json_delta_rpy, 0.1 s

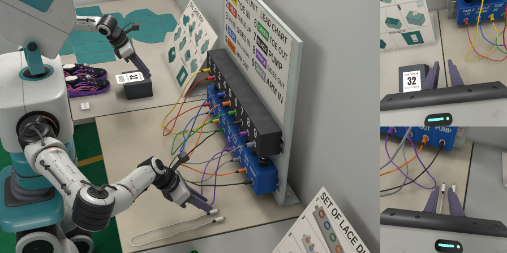R 496 -298 902, 64 7 -77, 11 -99 0, 26. L 463 361 1021, 51 -1 -86, -2 -100 0, 26. Base. Camera 144 -1413 2047, 22 78 -58, 96 -28 -2

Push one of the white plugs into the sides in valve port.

{"right": {"position": {"x": 5.1, "y": -0.2, "z": -9.1}}}
